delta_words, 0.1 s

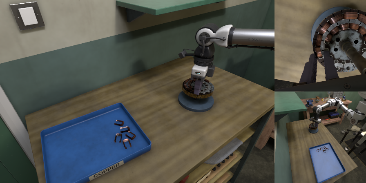R 226 425 590, 0 100 -1, 50 1 87, 16. Base. Camera 522, -3 58 81, 100 5 0

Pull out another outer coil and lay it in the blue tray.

R right 0 close 16 B500500500
